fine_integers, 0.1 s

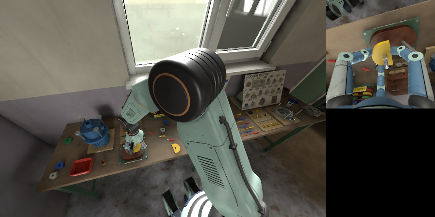R 383 183 810, 0 2 -100, 82 57 1, 44, tips 0 -29 146, 29 16 146, -25 16 146. Base. Head -26 46. Camera 51 175 1427, 63 -30 -72, -44 -90 0
38266,18334,81031,-14513,-27779,-317,4447,0,-2854,14562,2886,1582,14582,-2464,1576,14561,0,0,0,-4507,8000

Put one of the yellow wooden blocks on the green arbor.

38269,18335,78331,-14518,-27791,-337,2997,0,-1514,14058,853,523,13764,-827,835,13948,5,0,0,-4507,8000
